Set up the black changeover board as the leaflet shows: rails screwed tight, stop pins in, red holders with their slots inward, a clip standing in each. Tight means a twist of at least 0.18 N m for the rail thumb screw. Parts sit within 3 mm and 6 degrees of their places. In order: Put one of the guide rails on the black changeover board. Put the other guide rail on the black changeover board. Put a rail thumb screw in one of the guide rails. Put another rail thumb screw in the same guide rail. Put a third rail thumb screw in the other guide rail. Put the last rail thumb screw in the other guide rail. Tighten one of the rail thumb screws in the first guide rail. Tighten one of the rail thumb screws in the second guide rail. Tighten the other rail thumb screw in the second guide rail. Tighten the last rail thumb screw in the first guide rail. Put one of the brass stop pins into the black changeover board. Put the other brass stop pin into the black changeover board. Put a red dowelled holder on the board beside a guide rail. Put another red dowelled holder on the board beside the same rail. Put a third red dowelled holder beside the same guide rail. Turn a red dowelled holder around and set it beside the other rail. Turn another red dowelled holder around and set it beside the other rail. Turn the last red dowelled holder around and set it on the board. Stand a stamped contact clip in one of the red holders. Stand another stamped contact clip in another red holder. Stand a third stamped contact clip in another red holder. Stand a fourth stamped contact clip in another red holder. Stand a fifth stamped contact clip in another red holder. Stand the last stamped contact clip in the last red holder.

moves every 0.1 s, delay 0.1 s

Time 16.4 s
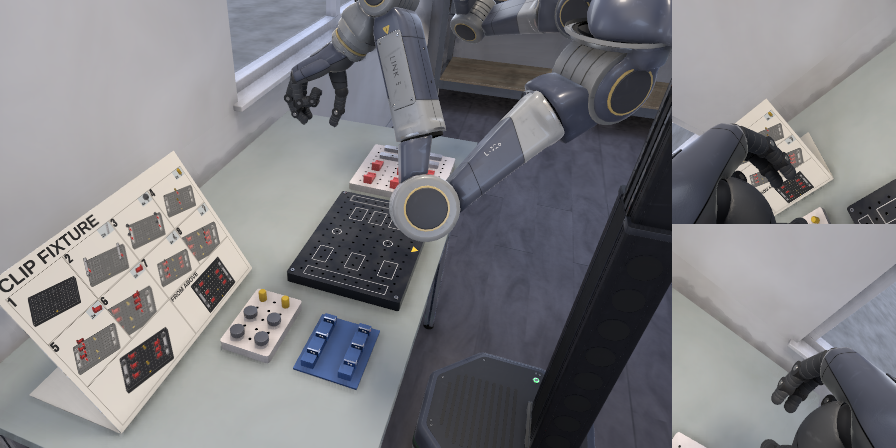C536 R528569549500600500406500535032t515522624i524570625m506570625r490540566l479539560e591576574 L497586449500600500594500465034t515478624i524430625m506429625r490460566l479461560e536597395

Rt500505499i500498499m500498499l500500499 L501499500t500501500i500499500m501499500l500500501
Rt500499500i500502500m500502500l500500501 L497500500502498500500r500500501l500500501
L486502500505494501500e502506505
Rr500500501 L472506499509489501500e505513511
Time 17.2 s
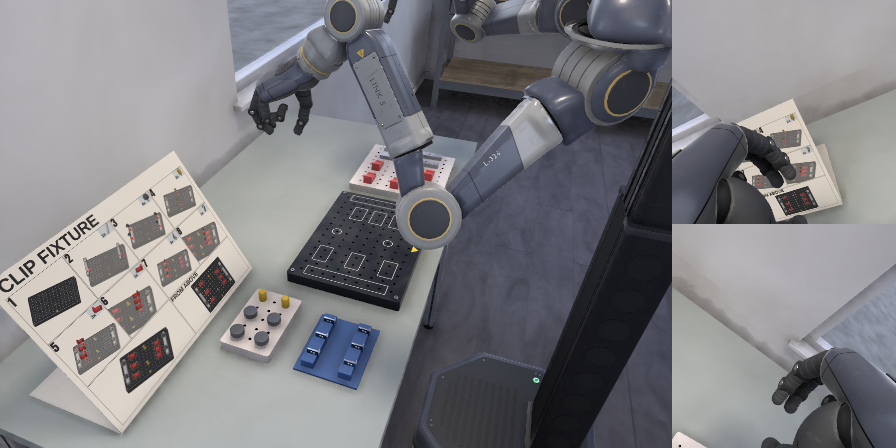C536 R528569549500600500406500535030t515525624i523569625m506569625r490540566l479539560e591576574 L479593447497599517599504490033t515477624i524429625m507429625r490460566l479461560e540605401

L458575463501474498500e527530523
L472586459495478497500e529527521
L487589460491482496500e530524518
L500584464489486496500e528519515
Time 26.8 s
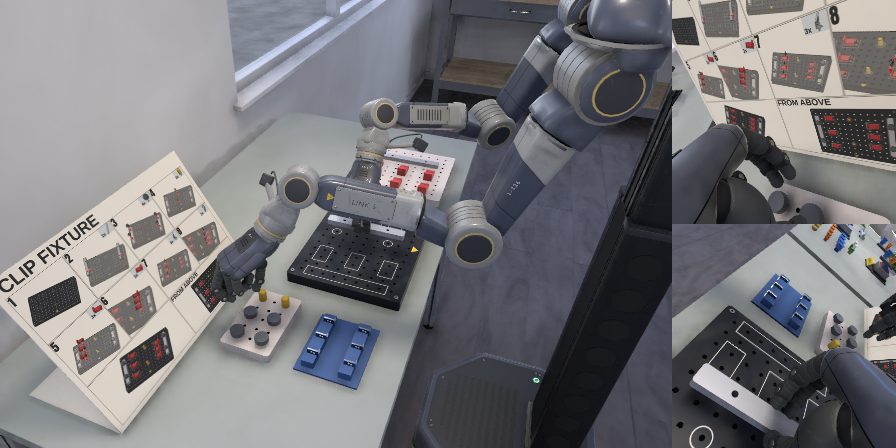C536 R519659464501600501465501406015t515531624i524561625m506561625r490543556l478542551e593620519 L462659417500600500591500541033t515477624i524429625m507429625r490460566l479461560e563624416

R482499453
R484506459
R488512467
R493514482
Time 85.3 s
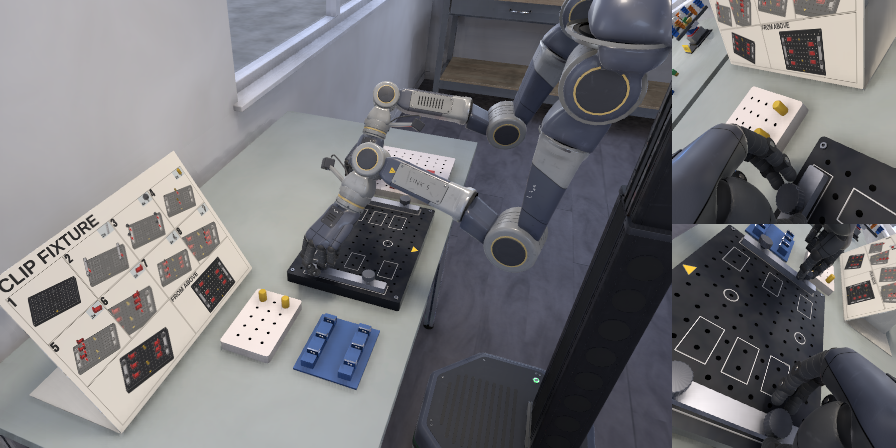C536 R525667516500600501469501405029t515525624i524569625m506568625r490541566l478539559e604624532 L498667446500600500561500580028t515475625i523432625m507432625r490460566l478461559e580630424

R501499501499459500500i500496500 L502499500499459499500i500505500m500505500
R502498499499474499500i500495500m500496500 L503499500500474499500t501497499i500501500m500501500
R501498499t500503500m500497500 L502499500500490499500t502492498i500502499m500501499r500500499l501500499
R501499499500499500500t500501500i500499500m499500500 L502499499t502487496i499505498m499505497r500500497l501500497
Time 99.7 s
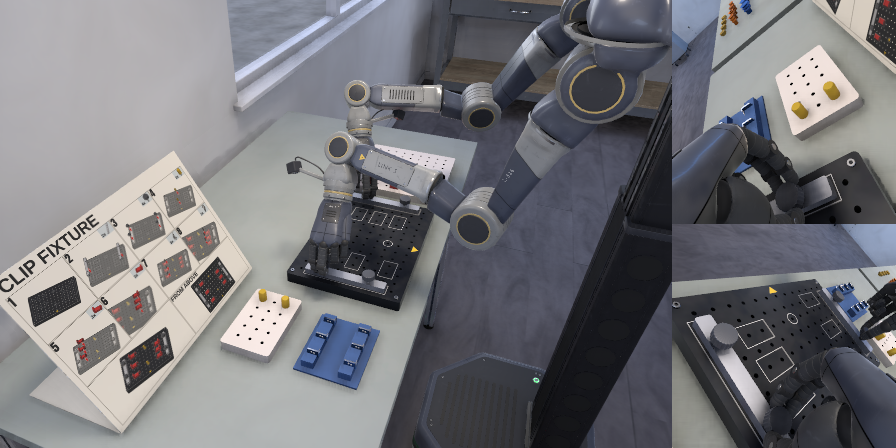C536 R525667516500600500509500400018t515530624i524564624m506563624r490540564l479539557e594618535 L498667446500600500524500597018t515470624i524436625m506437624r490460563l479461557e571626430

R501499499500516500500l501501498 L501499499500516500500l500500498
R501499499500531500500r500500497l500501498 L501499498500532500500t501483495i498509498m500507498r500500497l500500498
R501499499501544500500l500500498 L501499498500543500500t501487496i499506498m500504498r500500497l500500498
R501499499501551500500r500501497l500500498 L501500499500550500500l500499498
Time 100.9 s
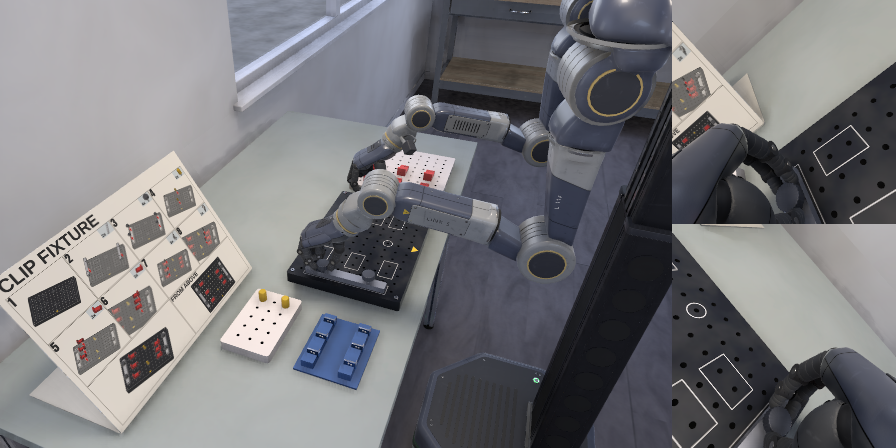C536 R525667516501600500402501521018t515530624i524563625m506562624r490542557l478541551e627632515 L498667446500600499585499448018t515470624i523437625m506437625r490458556l478458551e593632416

R500500500501549500500 L499499500501548500500t499488497i499506498m500504498
R501500500501551500500 L500499501501551500500t499486496i499506498
R501499501501553500500 L500499501501553499500t499485496i499507498m500505498
R500499501501555499500 L500499501500555499500
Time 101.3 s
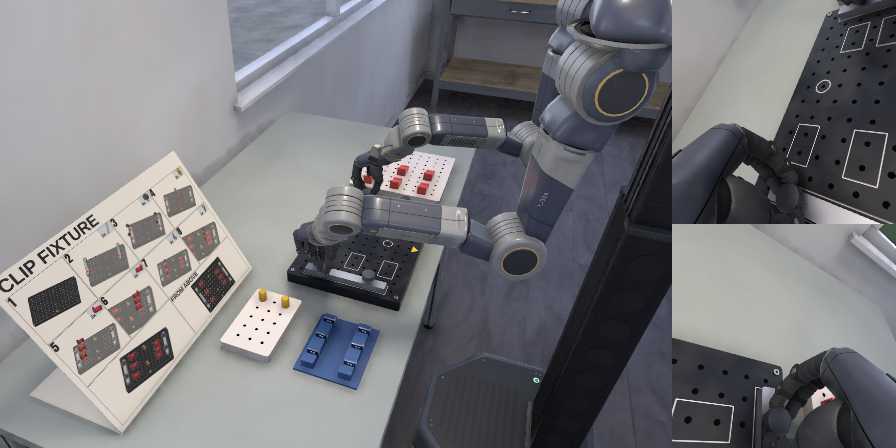C536 R525667516500600500436500577018t515530624i524563625m506562624r490543556l478542551e621631511 L498667446500600499535499406019t514471624i524437625m506437624r490457556l478458551e581631416

R500499501500555499500 L500499501500555500500
R501499501500550500500 L500498502501550500500
R501499501500542499500t504517495i498493498m500494498 L501498502501542499500t500487496i499506498m500504498
R501499501500527499500t502508498i499497499m500497499 L501498501500527499500t500494498i499503499m500502499
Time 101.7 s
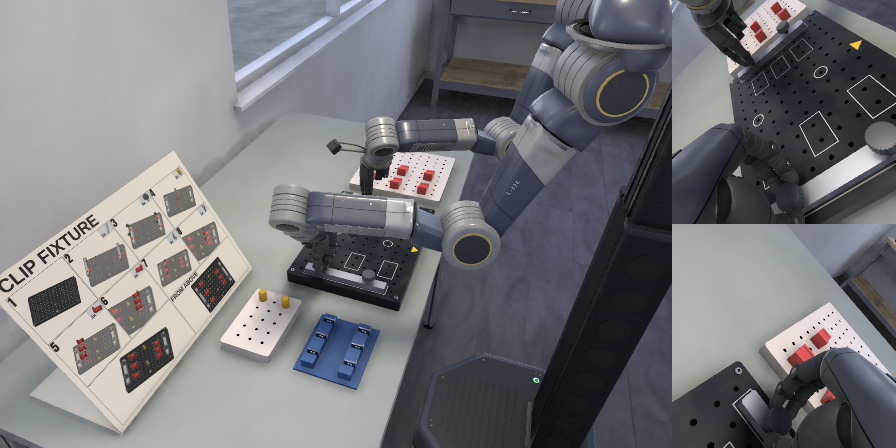C536 R525667516500600500516500599018t514530624i524563625m506562624r490543556l478542551e598623502 L498667446500600500453500412018t515470624i524437625m506437624r490457556l478458551e557621414

Rt500499500i500501500m500501500 Lt500501500i500499500m500499500
R502499501500490499500t500498500i500501500m500501500 L501498502500491500500t500502500i500499500m500499500
R502499501499473499500t500497500i500503500m500503500 L501498501500473500500t499503500i500498500m500497500
R501500502499460500500 L502499500500459500500t499503500i500497500m500497500
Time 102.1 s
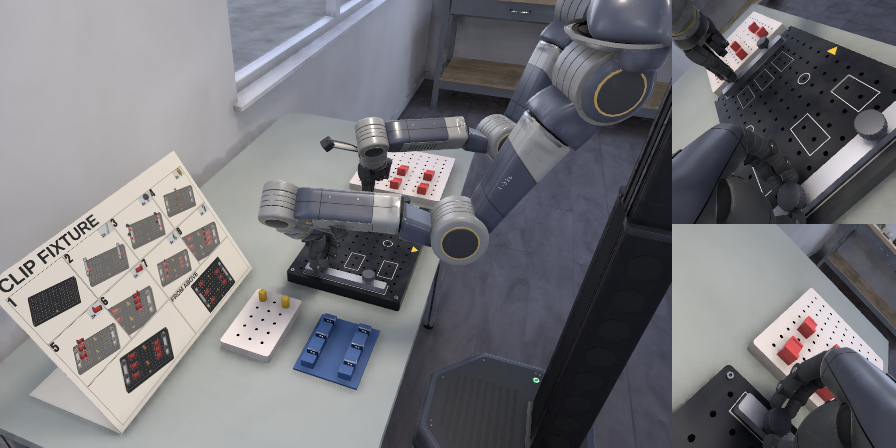C536 R525667516501600500505500600023t514527624i524565625m506564624r490543556l478542551e601624503 L498667446500600500463500407023t515473624i524435625m506435624r490457556l478458551e559622414

R501500501499451500500 L502499500500451500500
R502500501500447500500 L502499500500447500500t500502500i500498500r500501502l500501501
R502500501500446500500 L501500500500446500500m500499501r500504504l501503503
R501500500499447500500t500499500m500501500r500499502l500499502 L501500501500448500500m500498501r500501505l500501504
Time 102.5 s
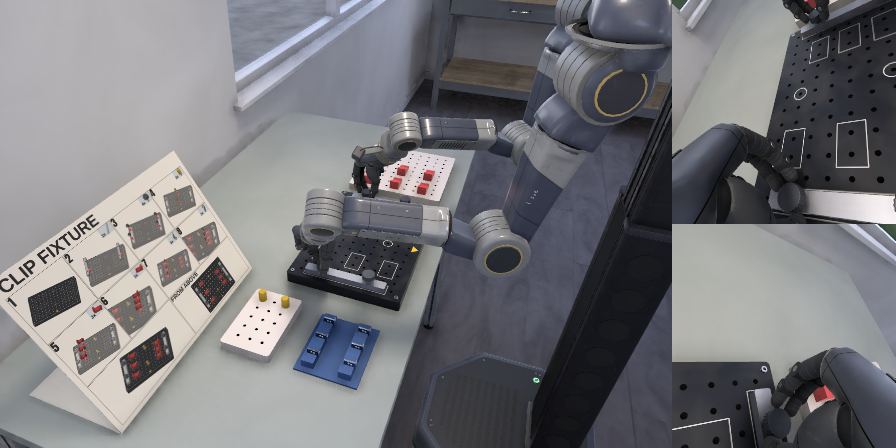C536 R525667516501600500441501581025t514526624i524567625m506566624r490543556l478542551e615630509 L498667446500600500530500405028t514475624i524432625m506433624r490457557l478459551e574629415

R500500500499449501500i500501500m500502500r500497503l501498503 L501500501500450501500r500501503l500501503
R500499501499452501500t501499500i500502500m500502500r500498506l501498506e517502510 L501500500500452501500r500499505l500499504
R501499501499455501500m500502501r500499504l500499503 L501499500500455500500l501501504
R500500500499456501500r500500503e497500512 L501500501499457500500l501501504
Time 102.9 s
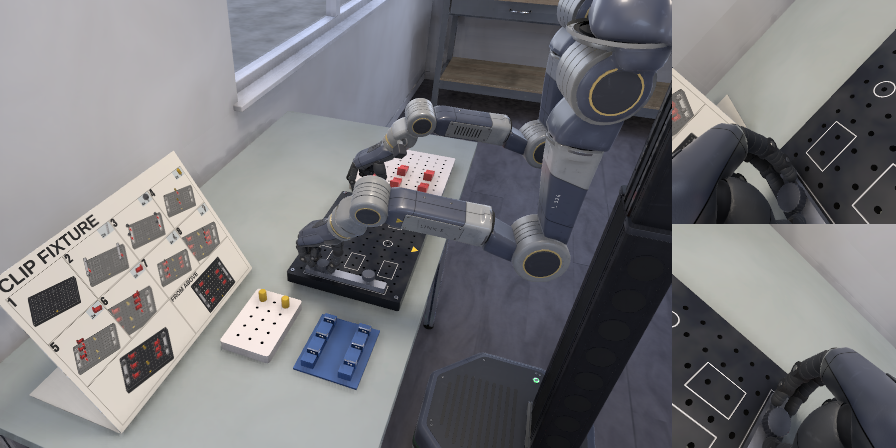C536 R525666516501600500402501518028t515525624i524568625m506568624r490540561l479540555e626632514 L498667446500600500587500452029t514475624i524432625m506431625r490459563l478460556e592632416

R500500499499457501500r500500502l500500502e489499518 L501500501499457500500r500500502
R501500501499457500500r500500502 L501500501500457500500
R501500501499455500500r500500502 L501500501500455500500r500501501
R500500500499451500500r500500502l500500502 L501500500499452500500r500501501
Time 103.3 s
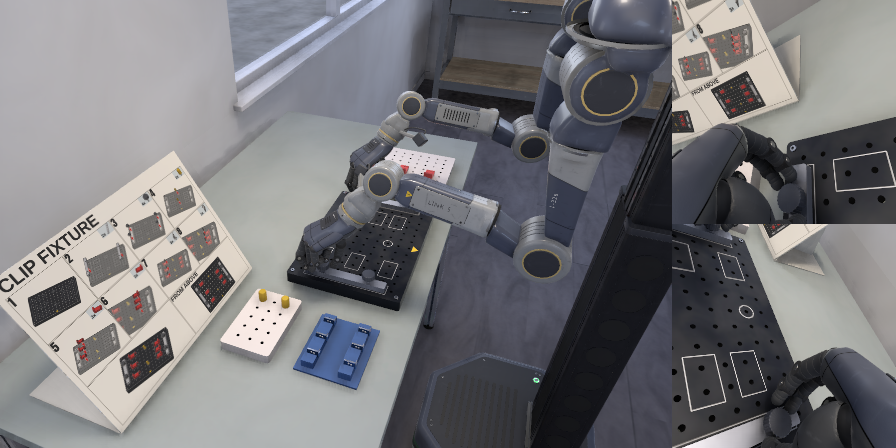C536 R525667516500600500412501453029t515525624i524569625m506569625r490540563l478540557e622631521 L498667446500600501599500515029t514475624i524432625m506431625r490459565l479461559e595632416

R501500500499449500500r500500502 L501500500499449500500
R501499500500447499500 L501500500499446499500t501500500
R501499500500449499500t500504500i500497500m500495500l501499501 L502500500499449499500t501495500i500505500m500505500
R501498500499455499500 L502499501499455499500
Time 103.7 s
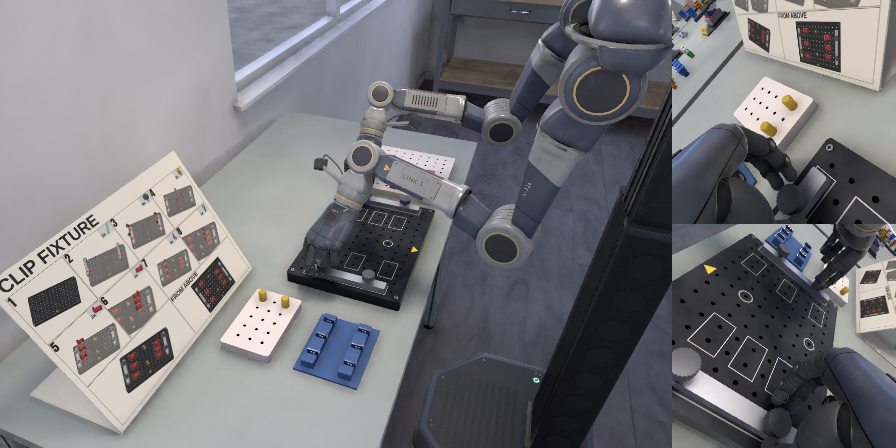C536 R525667516500600501471501404029t515525624i524569625m506569625r490540566l478540559e606625530 L498667446499600500559500581029t515475624i524432625m506431625r490460566l479461559e581631422

R502498500499468500500i500497500m500495500 L502499500500467499500i500505500m500505500
R502498500499485500500t500498500i500497500 L502498500500484499500t500498499i499500499m500501499
R502499499i500497500 Lt501491498i499503499m500503498r500500498l500500499
Rt500503499i499500500m500498499 Lt502483495i499507498m500507497r500500497l500500497
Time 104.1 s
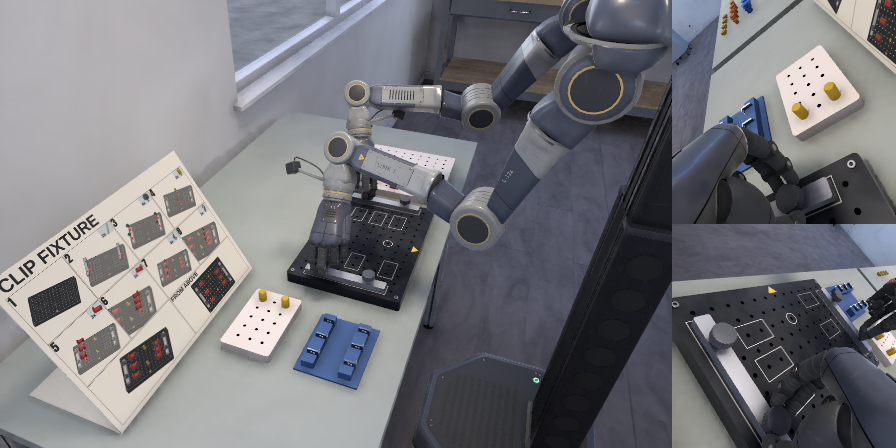C536 R525667516500600500509500400023t515526624i524565625m506563625r490540566l479539560e594618535 L498667446500600500523500597021t515472624i524436625m506436625r490460566l479461559e571626431

Rt501512498i499497499m500495498r500501498l500501498 Lt502480494i499510498m500508497l501500497
Rt501519495i499494498m500492497r500500497l500500497 Li499509497r500500497
R501499500500510500500t501516496l501500497e508504502 L501500499500510500500t501480494i498511497m499509497r500500497l501499497
R501499499501526500500t501516496i499493498m500491497r500500497l501500497 L501500499500526500500
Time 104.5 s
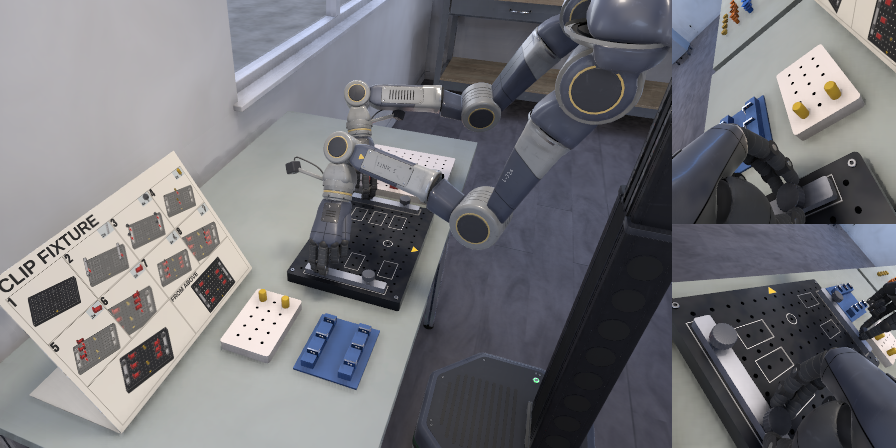C536 R525667516501600500507500400019t515530624i523564625m506563625r490540564l479539557e594618535 L498667446500600500526500597018t515470624i524437625m506437624r490460562l479461556e571626431

R501499499501539500500r500500497 L501499499500540500500r500500497
R501499499500548500500l500500498 L501500498501549500500t501482494i498510497m500508497r500500497l500500498
R501500500500552500500t502517494i499493498m500491496r499500497l500500498 L500500499501552500500t501484495i499509497m501506498l500500498
R501500500501553500500t502518494l500500498 L500500499500552500500t501485495i499508497r500499498
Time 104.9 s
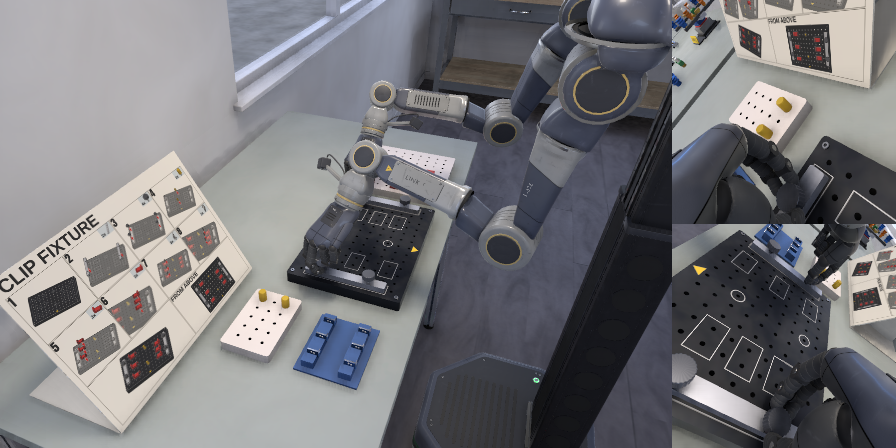C536 R525667516501600500438500421018t515530624i523564625m506562625r490540560l479539554e612628528 L498667446501600500584499555018t515470624i524437625m506438625r491460559l479460553e586632419

R501500500501550500500t502516495r500501497l500501498 L500500499500550501500t500487496i499507498m500504498l500499499
R500499499501546501500r500501498l500501498 L500500500501547501500i499506498r499499498l500499499
R500499499501544501500e520504481 L500499500500544501500r499499499
R500499500500543500500t503516495i499494498r500501499l500501499 L500499500500543501500i499507498r499499499l500499499
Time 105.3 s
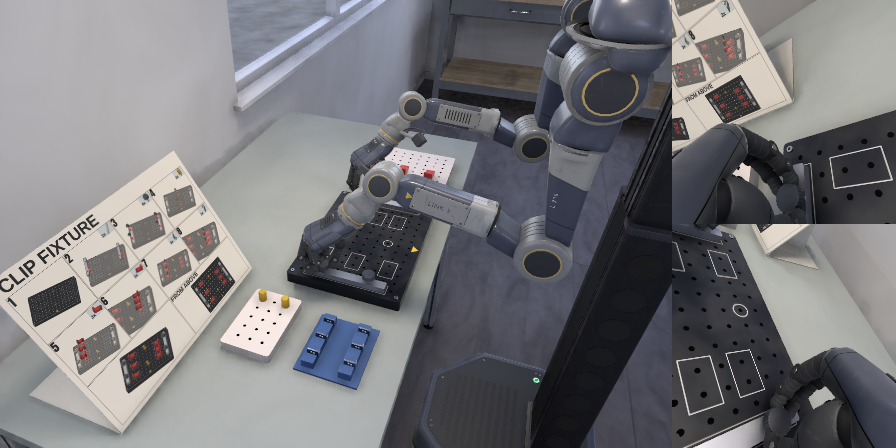C536 R525667516501600500403501474018t515530624i523564625m507562625r490541557l479540552e623631521 L498667446501600499600499493018t515471624i524437625m506437625r490459557l479459552e595632416

R501499500501543500500e505501487 L500499500501544500500t501485496i498508498m500506499r500498499
R501500500501545500500e497500486 L500499500501545500500m500506498
R500500500501547500500i499493498r499501499l500501499 L500499500500547500500t501484495
R500500500501549500500e476496488 L500500500500550500500t500485496i499507498m500505498
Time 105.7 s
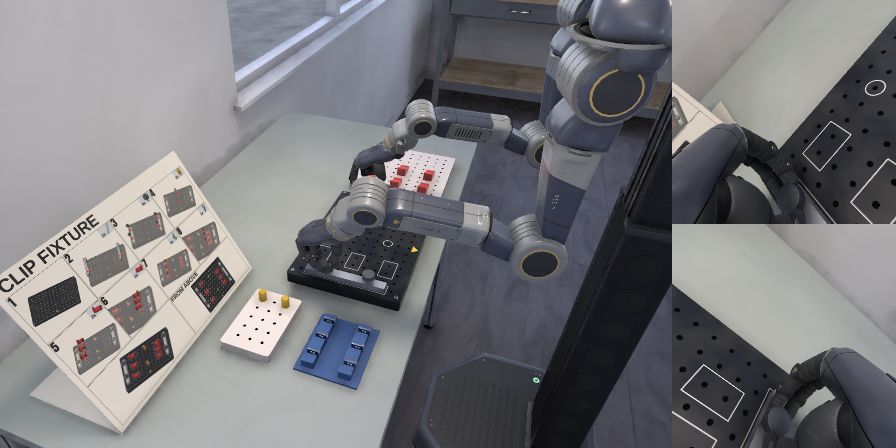C536 R525667516501600500413501549018t516530624i523564625m507562625r490542557l478541551e625632513 L498667446500600499567499426018t515471624i523437625m506438625r490457556l478458551e588632417

R500500500501552500500 L500500501500553500500t500486496m500504499
R500499500500554500500t502518494r500501500 L500499501500554500500t500487496
R500499500500555499500 L500499501500555500500i499506498m500503499
R500499500501552499500 L501499501500552499500t499488497
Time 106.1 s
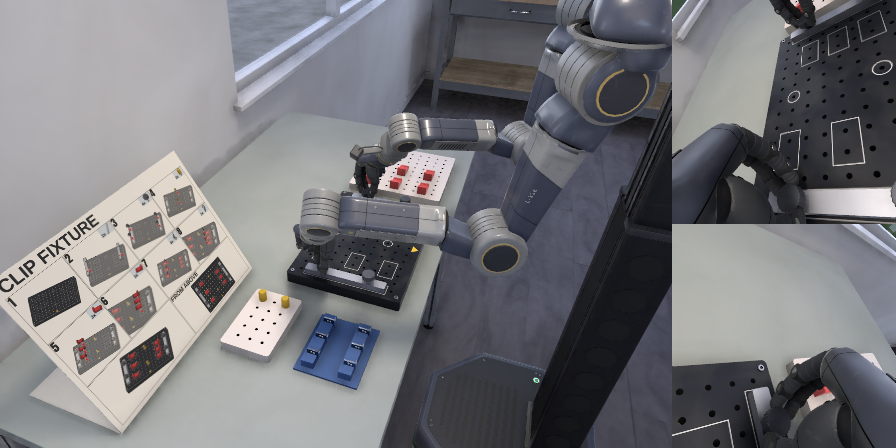C536 R525667516500600499475501597018t515530624i523563625m507562625r490543556l478542551e609628506 L498667446499600500492500400018t516471624i524437625m506438625r490457556l478458551e567626415

R501499501501546499500 L501499501500545499500i499505498
R501499501500534499500t502511497i499496499m499495498 L501499501499534500500t499493498i499503499m500502499
R501499501500517499500t501502500i500499500m500499500 L501499501499517500500t500499500i500501500m500501500
R501499501500498500500t500499500i500501500m500501500 L502499501499499500500t500502500i500499500m500499500
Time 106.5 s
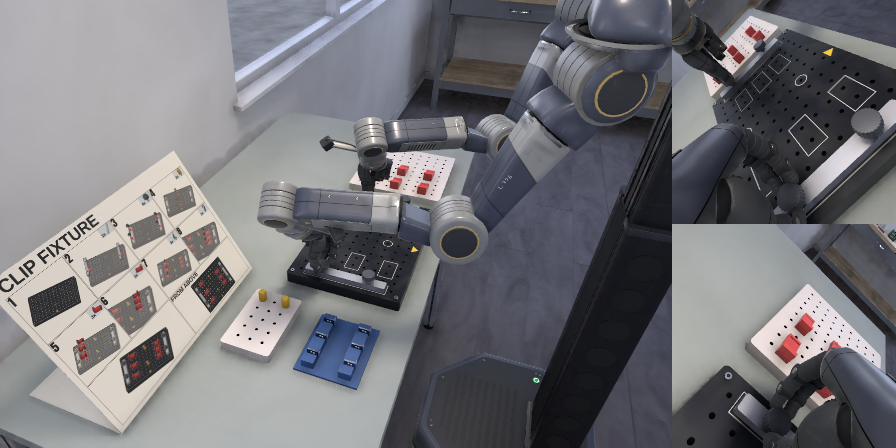C536 R525667516500600500524500597019t515530624i523564625m506562625r490543556l478542551e597622501 L498667446500600500446500416019t516471624i524436625m506438625r490457556l478458551e556620414

R501499501499479500500t500498500i500503500m501502500 L501499501499480500500t499503500i500498500m500498500
R501499501499464500500t500497500i500504500m500504500 L501499500499464500500t499503500i500497500m500496500
R501500501500454500500i500503500 L502500500500454500500t500503500i500497500m500496500
R502500501500448500500i500499500 L502500500500448500500t500501500i500497500m500496500r500501502l500501501
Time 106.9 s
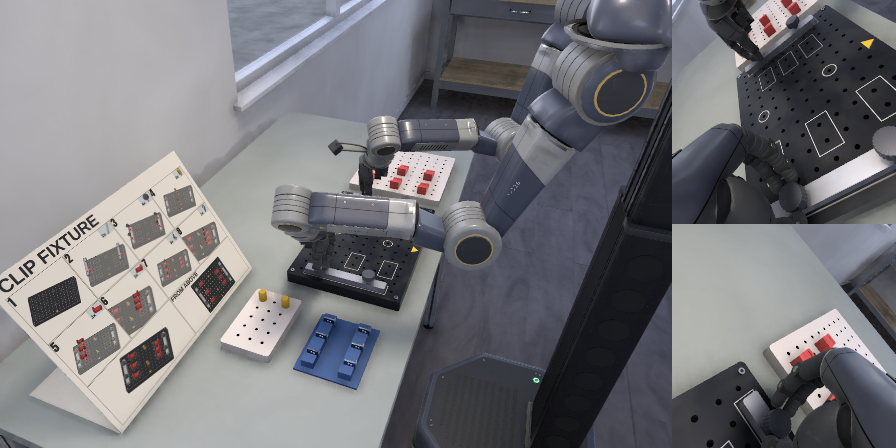C536 R525667516500600500476500597026t515526624i524567625m506566625r490543556l478542551e608627506 L498667446500600500491500400026t516475624i524433625m506434625r490457556l478458551e567626415

R502500501500446500500i500499500 L502499500500446500500r500503503l500501503
R501500500499447500500i500500501m500502500r500498503l500498504 L502499500500447500500t499500500r500502506l500501503
R500500500499449500500i500502500r500497504l500499503 L501500500500449500500r500501504l501501505
R500499501500451501500i500502500r500498506l501498506 L501500500500451500500r500500503
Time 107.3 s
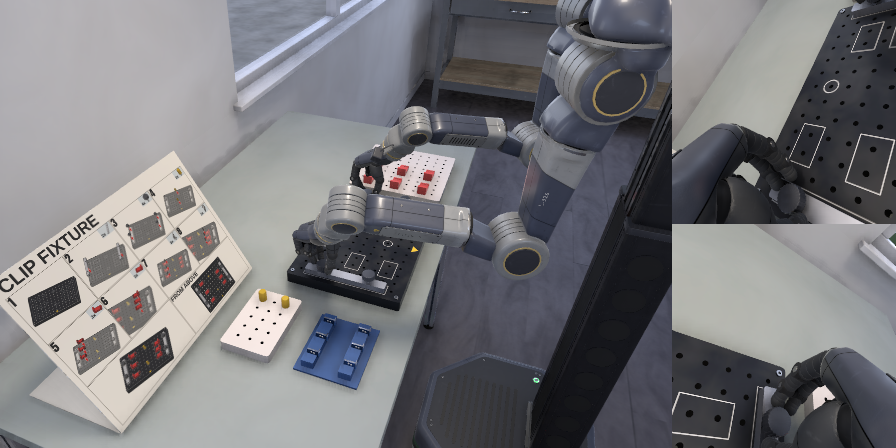C536 R525667516502600500418501558027t515525624i524567625m506568625r490542558l478541552e621631512 L498667446500600500559500419029t516475624i524431625m506432625r490460560l478460554e583631417

R500499500499454501500e510501511 L501500500499454500500r500500502l500500503
R500500500499456501500l500500503e500500514 L501500500499457501500r500500502l500500502
R500500501499457501500r500500502l500500502e492499516 L501500501499457501500r500500502l500500502
R500500500499457500500r500500502l500500502 L501500501500457500500r500500502
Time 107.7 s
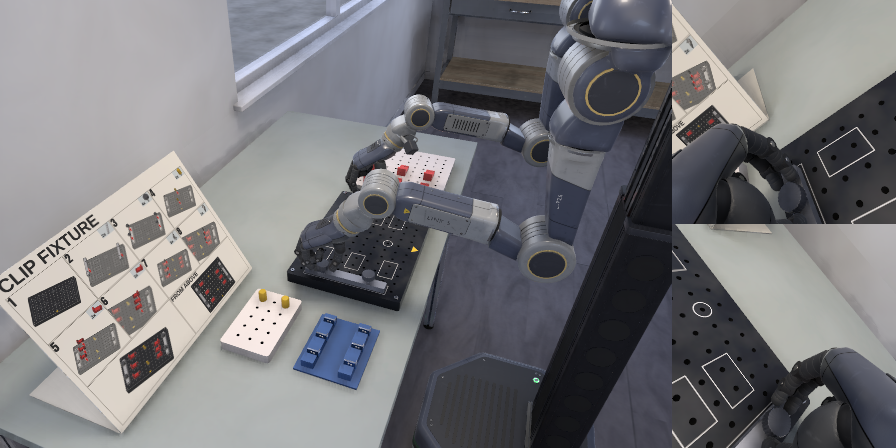C536 R525667516501600501400501491028t515525624i524568625m506568625r490540563l478540557e626632516 L498667445500600500597500476029t515475624i524431625m506432625r490460563l478460558e595632416

R501500501499456500500r500500502e477495520 L501500500500456500500r500500502
R501500500499453500500r500500502 L501500500499453500500l500501501
R501500501499450500500 L501500501499450500500
R500499500499447499500l501499501 L501500501499447500500
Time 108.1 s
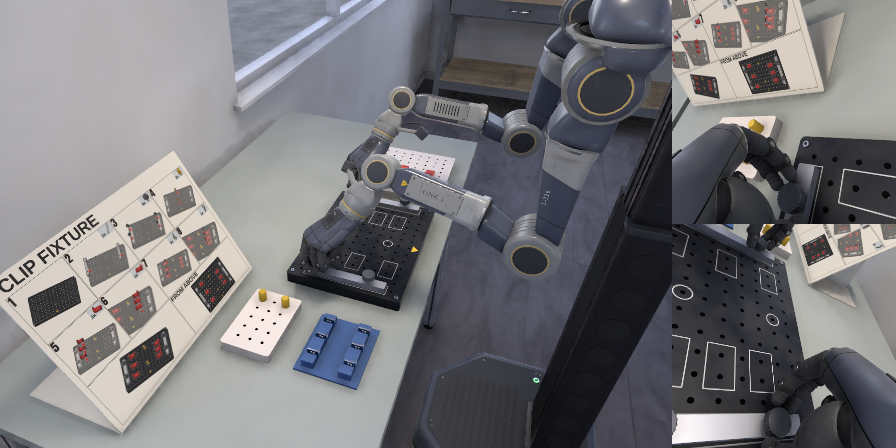C536 R525667516500600501429501429029t515525624i524568625m506568625r490540565l478540559e617630525 L498667446500600500590500544029t515475624i524431625m506432625r490460566l478461559e591632417

R500499500500447499500t500504500i500497500m500496500 L501499500500447499500t500495500i500505500m501504500
R501499500499453500500t500505500i500496500m500495500 L501499500500453499500m501505500
R502498500499462500500t500505500m500495500 L502499500499461499500t500495500i500506500
R502498499500478500500t500499500i500496500m500497500 L503499500499477499500t500498499i500501499m500500499l501500500e479491512
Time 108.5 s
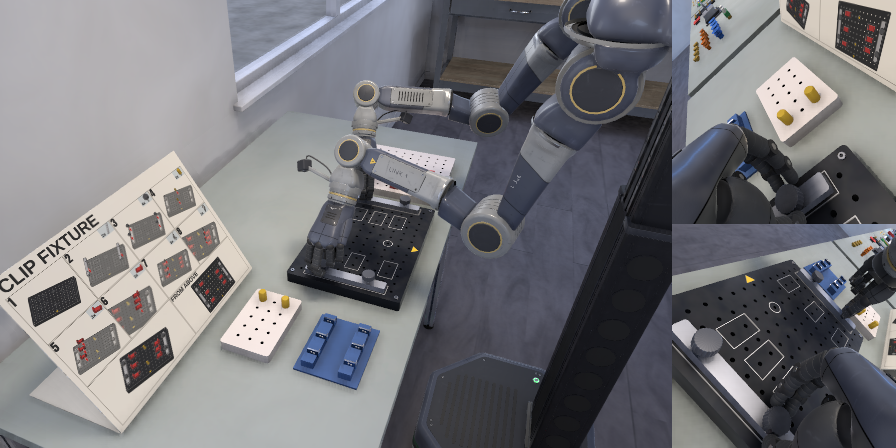C536 R525667516500600500503500400022t515528625i524566625m506564625r490540566l479539560e596619536 L498667446499600500530500595022t515473625i524436626m507435625r490460566l478461560e573627429

R501498499500493500500t500507498i500498499m500497498l500500499 Lt501490497i499503498m499503498r500500499l501499498
Rt501515495i499495498m500494497r500500497l500500498 Lt502483495i498507498m499507497r500500497
R502499500t502522492i499492497m499492496l501500497 Lt502483495i499507498l501500497
R502499500500503500500t502521493r500500497 L501498499500503500500t502481494i499509497m500507497r500500497l500500497
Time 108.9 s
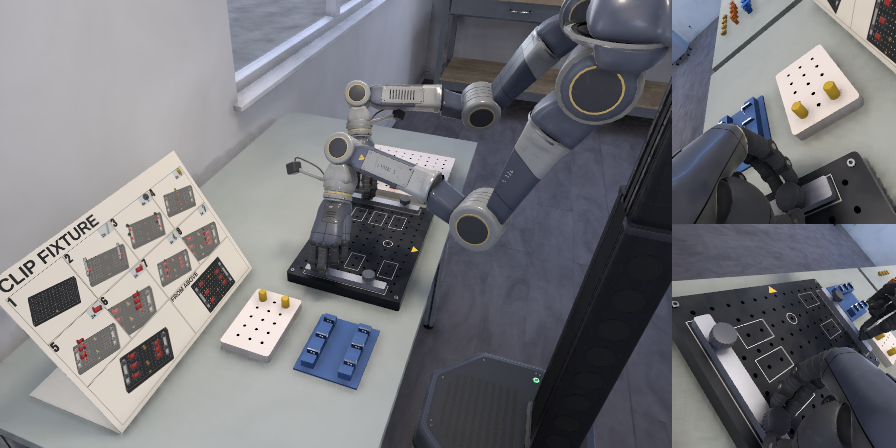C536 R525667516500600500509500400019t515530624i523564625m506563624r490540564l479539558e594618536 L498667446500600500524500597019t515470624i524436625m506436624r490460564l479460558e571626430

R502499499500516500500i499491498m500492497r500500497l501501497 L501499498500516500500r500500497
R501499499500531500500r500500497 L501499498500531500500t502481494i498510497m500509497r500500497l500500498
R501499499501544500500m500492497r500500497l500500498 L501499498500543500500r500500497l501499498
R501499499501551500500r500500497l500500498 L500499498500551500500l501499498
